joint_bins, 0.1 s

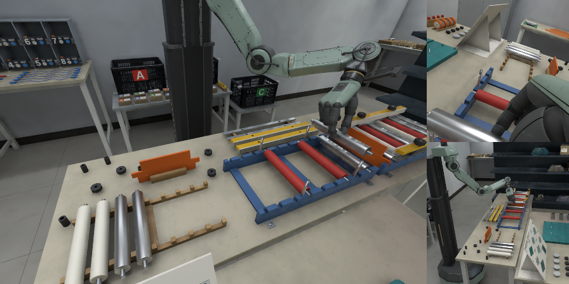R joints -35 34 71 -45 -112 121, 660 207 151, 35 -6 -93, -8 -100 3, 13, tips 22 35 148, 22 78 150, 8 54 76, -13 51 68. Torso joints 720. Base. Camera 937 -402 487, -71 38 -59, 46 89 2

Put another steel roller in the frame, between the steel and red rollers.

127 129 118 132 134 137 0 128 128 128 128 128 128 128 128 128 128 128 128 128 128 128 128
